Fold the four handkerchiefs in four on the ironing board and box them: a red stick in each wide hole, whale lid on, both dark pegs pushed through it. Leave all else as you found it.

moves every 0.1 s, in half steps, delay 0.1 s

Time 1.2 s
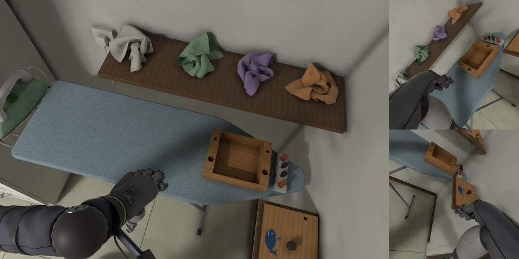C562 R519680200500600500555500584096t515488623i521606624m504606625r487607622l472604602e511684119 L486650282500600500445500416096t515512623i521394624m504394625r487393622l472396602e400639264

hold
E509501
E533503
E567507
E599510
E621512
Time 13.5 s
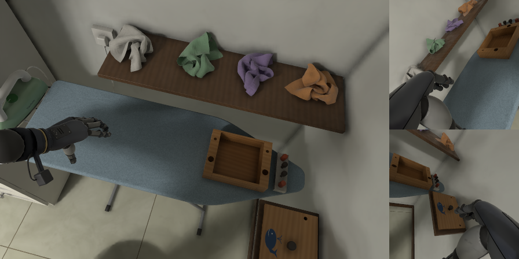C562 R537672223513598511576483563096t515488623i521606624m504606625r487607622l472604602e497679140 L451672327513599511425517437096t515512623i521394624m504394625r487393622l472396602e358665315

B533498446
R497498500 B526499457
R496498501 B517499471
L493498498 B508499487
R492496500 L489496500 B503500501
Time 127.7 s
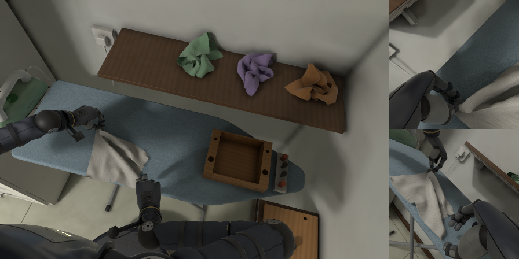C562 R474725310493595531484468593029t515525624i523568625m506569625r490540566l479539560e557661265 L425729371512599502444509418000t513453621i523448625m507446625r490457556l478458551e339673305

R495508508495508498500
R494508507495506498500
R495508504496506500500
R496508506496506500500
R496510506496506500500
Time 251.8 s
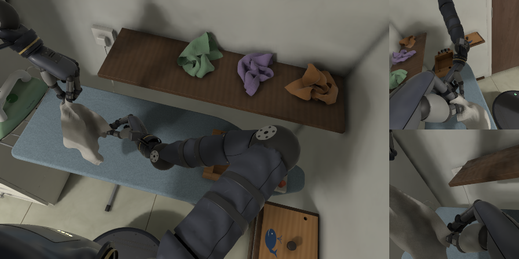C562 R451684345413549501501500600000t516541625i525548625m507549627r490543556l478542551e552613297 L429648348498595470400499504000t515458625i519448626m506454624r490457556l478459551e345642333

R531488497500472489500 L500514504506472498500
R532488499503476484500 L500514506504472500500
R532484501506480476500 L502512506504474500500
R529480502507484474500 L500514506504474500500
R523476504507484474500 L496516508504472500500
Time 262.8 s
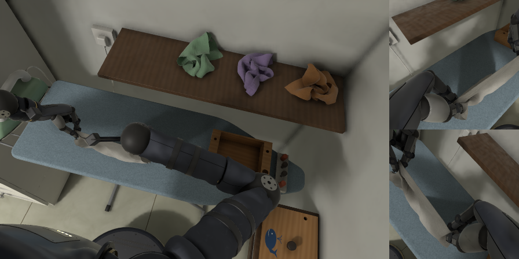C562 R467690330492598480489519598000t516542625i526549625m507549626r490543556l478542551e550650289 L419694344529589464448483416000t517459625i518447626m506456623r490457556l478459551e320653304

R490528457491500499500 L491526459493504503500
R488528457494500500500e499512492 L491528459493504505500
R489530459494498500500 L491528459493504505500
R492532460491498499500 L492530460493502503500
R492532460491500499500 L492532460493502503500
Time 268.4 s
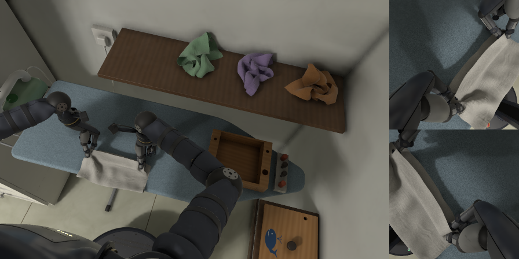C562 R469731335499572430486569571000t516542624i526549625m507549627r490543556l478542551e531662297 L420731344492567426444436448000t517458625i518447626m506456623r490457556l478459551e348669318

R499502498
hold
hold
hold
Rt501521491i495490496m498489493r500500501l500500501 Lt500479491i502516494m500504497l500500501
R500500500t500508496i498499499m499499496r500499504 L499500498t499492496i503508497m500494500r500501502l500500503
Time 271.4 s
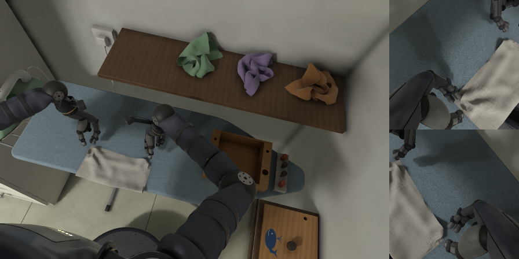C562 R478722344485581443478553582019t515530624i524563626m506564625r490540566l478539559e543659290 L419724355497576435444445438019t515470624i524436625m506436626r490460566l479461560e345665320

R529478485517502517500 L494470500523492493500
R527482486513502512500 L496474500519492495500
R521488488507502508500 L498482501513494495500
R514492493505500507500 L500486500509498497500
hold
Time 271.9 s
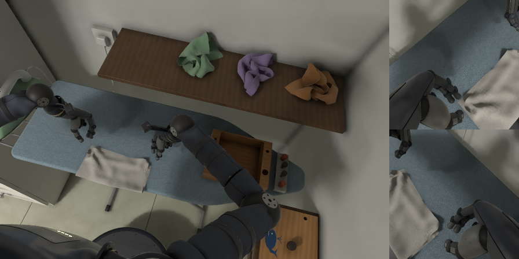C562 R484718341475585453474541588019t515530624i524563626m506564625r490540566l478539559e552657279 L418718355504586449446459427019t515470624i524436625m506436626r490460566l479461560e337662315

R502500499
hold
hold
hold
R503498497503502501500t500491500i500508500m500508500 L504494492506496500500t500503500i500497500m500497499
R505498496504504505500t500489500i500511500m500510500 L507490485514494497500
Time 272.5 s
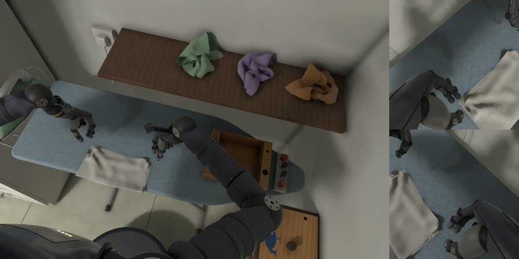C562 R484718340474585454474540588021t515529624i524565626m506565625r490540566l478539559e553657278 L418717355505587451447460425020t515470624i524436625m506435625r490460566l479461560e336662315

R508498493505504507500m500509500 L512486476519492495500m500498500
R509498490505504509500 L516486468524490495500
R513498489504504511500i500501500 L521486464528488494500
R514498491505504513500 L524488461531488493500
R514500491507506512500 L526490460531488493500
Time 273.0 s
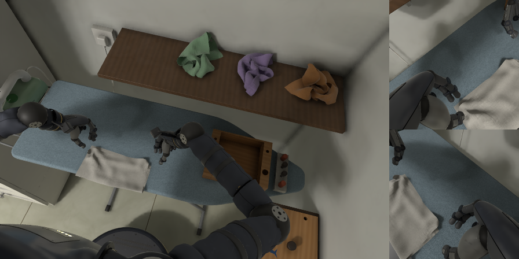C562 R487717338465584459474533591040t515519624i524574626m506574625r490540566l478539559e557657272 L423714348514595474453483414025t514473624i524434625m506433625r490460566l479461560e331664307

R511498489507506512500 L528492460530488493500
R513498489507506512500 L531494458530488493500
R514498491507506512500 L531496458532488494500
R513500489506504511500 L532498460532488494500
R514498491506506511500 L534500460530486495500
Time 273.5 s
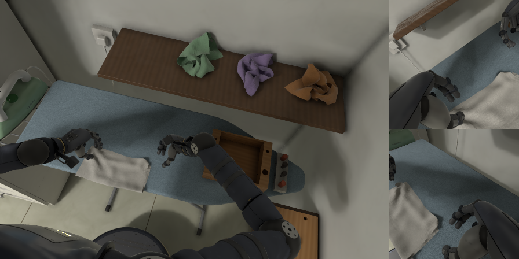C562 R490717336453582466476525594040t515519624i524574626m506574625r490540566l478539559e561657263 L432712337521598504463512408025t514473624i524433625m506433625r490460566l479461560e333674295

R514498491507506512500 L537504456531486497500e542554446
R513500489507506512500 L540506453532484501500e551556442
R514498491507506512500 L543510450530484501500
R512498491507504512500 L547514448530484501500
R513500489504504511500 L547518448530484501500
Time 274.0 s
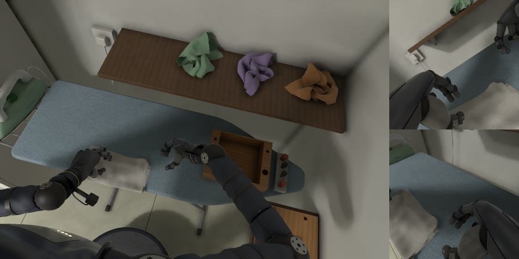C562 R493716334443578474478516596040t515519624i524574626m506574625r490540566l478539559e564656255 L443714325519592534476538410025t514473624i524433625m506433625r490460566l479461560e347689278

R513498489504506511500 L549520448530484501500e568536443
R512498491507506512500 L549524450530484501500e571530450
R512500491507506512500 L548526452530484501500e572524454
R514500491507506512500 L548528457530484501500e573518460
R513500489507506512500 L545530462530484501500e575514468
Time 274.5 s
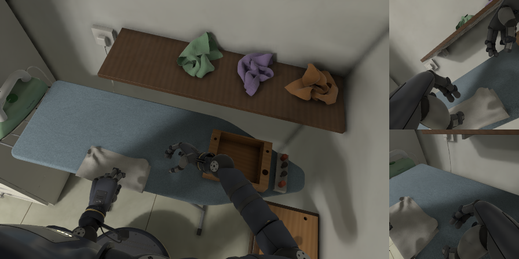C562 R496715331433572482482508598040t515519624i524574626m506574625r490540566l478539559e565655248 L456720313511579561489562422025t514473624i524433625m506433625r490460566l479461560e367697264

R511500489506504511500 L542536465532486501500
R512498491506504511500 L538540471532488499500
R512498493506506511500 L533542479527492498500
R510500492503504509500e500500483 L526542488523494498500
R506500493503502507500 L519538493517496500500
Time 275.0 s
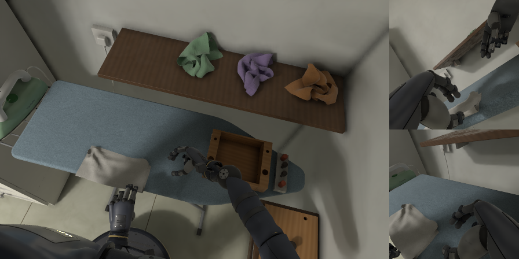C562 R499715329426566489486501599040t515519624i524574626m506574625r490540566l478539559e565656241 L466730306505559581497581441025t514473624i524433625m506433625r490460566l479461560e386698259

R504500499502502506500 L513528495511498500500
R500500500501502502500 L506514498504498500500
hold
hold
hold
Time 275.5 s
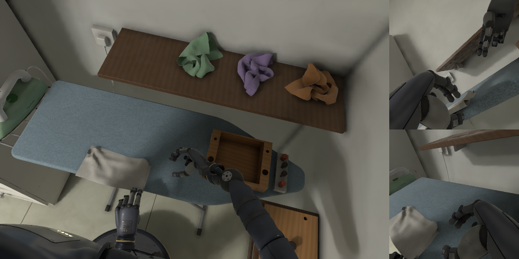C562 R499715329424565490488500599040t515519624i524574626m506574625r490540566l478539559e565656240 L468733306503554584498584446025t514473624i524433625m506433625r490460566l479461560e391698259

hold
L500502500
L500502504
L499500509
L500500511e500502517
L500502513e499502520
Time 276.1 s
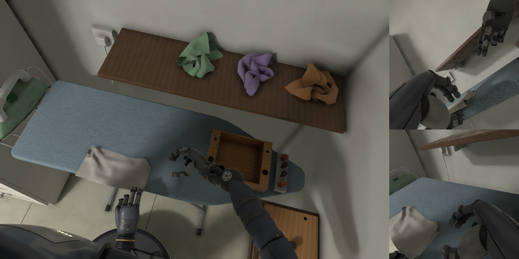C562 R499715329424565490487500599040t515519624i524574626m506574625r490540566l478539559e565656240 L468734307503555584498584445025t514473624i524433625m506433625r490460566l479461560e391698261

L500502513e499502515
L500502511e499500513
L500500511e499498513
L500500511e500498513
L500502511500502500500
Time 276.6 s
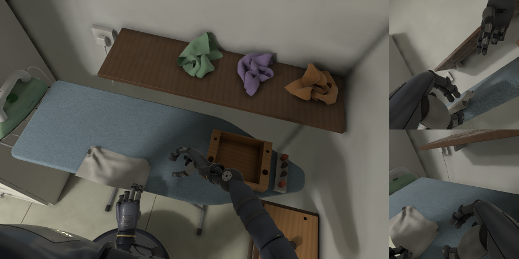C562 R499715329424565490487500599040t515519624i524574626m506574625r490540566l478539559e565656240 L468734310503555584498584445025t514473624i524433625m506433625r490460566l479461560e391698265

R500500500 L500502511
L500502511
L500500513
L501500508
hold
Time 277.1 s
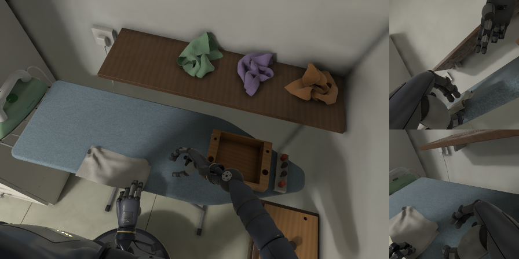C562 R499715329424565490487500599040t515519624i524574626m506574625r490540566l478539559e565656240 L468735313504555584497584445025t514473624i524433625m506433625r490460566l479461560e391698266

hold
Lm500501500
Lt501495500i500504500m500505500
hold
Li500505500m500505500
Lt500496500i500505500m500505500
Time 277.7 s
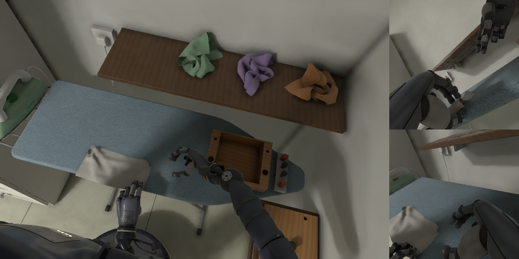C562 R499715329424565490487500599040t515519624i524574626m506574625r490540566l478539559e565656240 L468735313504555584497584445018t515471624i524437625m506438625r490460566l479461560e391698266

Lt500495500i500505500m500505500
Li500505500m500505500
L499500503t500498500i500505500m500506500
Li500505500m500506499
Li500505500m500506499
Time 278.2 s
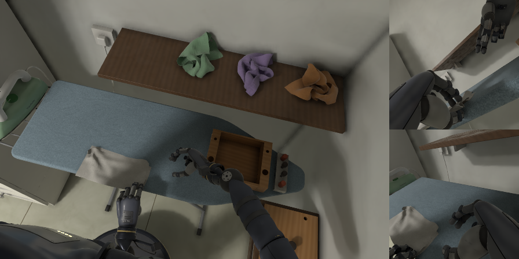C562 R499715329424565490487500599040t515519624i524574626m506574625r490540566l478539559e565656240 L468735313504555584497584445010t515470625i524445626m506446626r490460566l479461560e391698266

Li500506499m500506499
Li500506499m500505500
Li499506499m500505500
Lt501495499i499504499m500502499
Lt502485496i498505498m499505497r500500499l500500499
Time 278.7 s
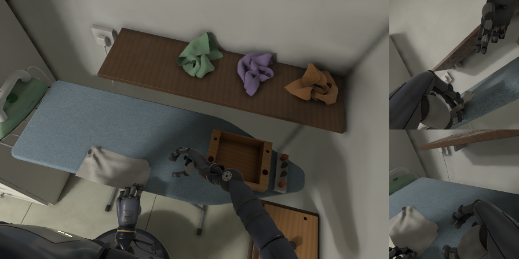C562 R499715329424565490487500599040t515519624i524574626m506574625r490540566l478539559e565656240 L468735313504555584497584445006t514471625i524450626m507451626r490460566l479461560e391698266

Lt503476493i497508497m499509495r500500497l501500497
Lt503470489i497509495m499510494
Lt504471490r500500497l501499497
Li497510495r500500497l501499497
Lr500500497
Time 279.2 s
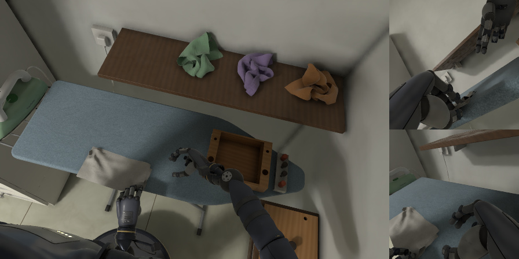C562 R499715329424565490487500599040t515519624i524574626m506574625r490540566l478539559e565656240 L468735313504555584497584445000t513467625i524451625m503455623r490460562l479460556e391698266

Lr500500497l500500498
Lr500500497l500500498
Lm502508496l500500498
Lr500499497l500499498
hold
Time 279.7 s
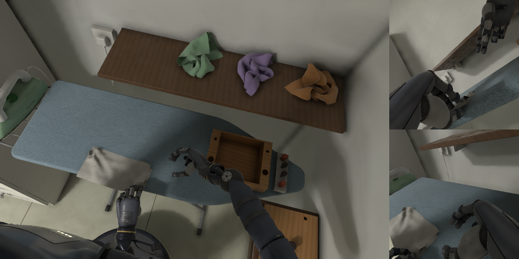C562 R499715329424565490487500599040t515519624i524574626m506574625r490540566l478539559e565656240 L468735313504555584497584445000t514466625i523451625m506454624r490460558l479460552e391698266

Ll500499499
Lr499499499l500499499
Li497511496
Lr499499499
Lr500499499
Lt503473490i497511495m498510495r500498499
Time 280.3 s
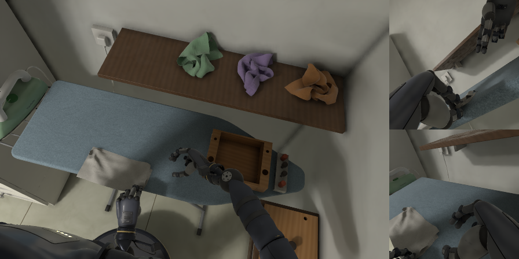C562 R499715329424565490487500599040t515519624i524574626m506574625r490540566l478539559e565656240 L468735313504555584497584445000t514467625i523452625m507454625r490457556l478458551e391698266

hold
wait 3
R501496502 L500488506498502501500
R501492504 L500472504494504500500
R500486504501500502500 L497458503487504499500t503473490
R498484505 L493450503484506497500
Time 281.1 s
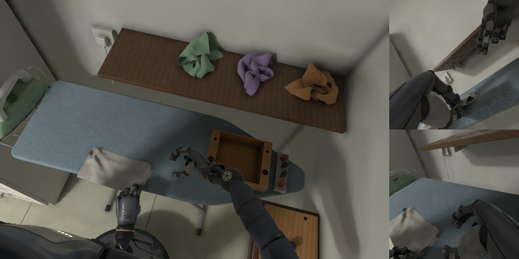C562 R500714329424564490487500599040t515519624i524574626m506574625r490540566l478539559e565655240 L468731313505558581496582442000t515467625i522452625m507454625r490457556l478458551e386698267

R497482503 L488446507483508494500
R498480505501500502500 L486448514481510490500
R498478505499500503500 L482450522481510488500
R498478507499500503500 L477454530481510488500
R498480505 L474458533480510486500
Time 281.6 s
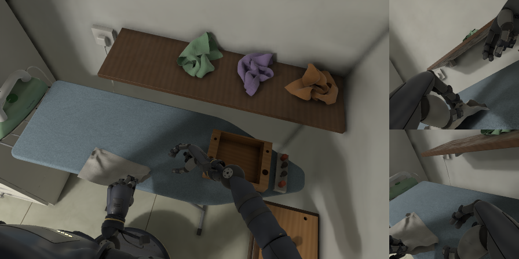C562 R499708330423563490487500599040t515519624i524574626m506574625r490540566l478539559e566653241 L464717316516571569497570429000t515466625i522452625m507454625r490457556l478458551e373698270

R495480504 L472460534480510486500e452490531
R493480505501500502500 L472460534481510488500e453488535
R494480507 L473462536479510489500
R494480507499500503500 L475462537478510487500
R493480505499500503500 L477462534480510486500
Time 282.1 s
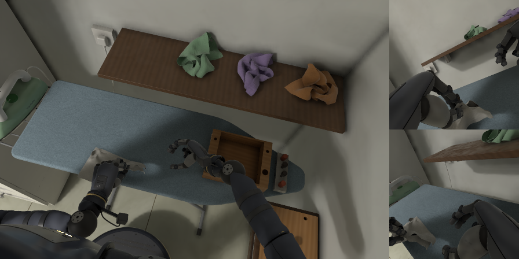C562 R498703332422562491488499599040t515519624i524574626m506574625r490540566l478539559e567652242 L458707325531580551497554416000t515466625i522452625m507454625r490457556l478458551e360694278

R491480503 L478460532481510488500
R491480503501500502500 L479460529481512490500
R491482505 L480460527483516489500e457470546
R491482505 L480460527483516489500e457464550
R489482506499500503500 L483460528481516490500
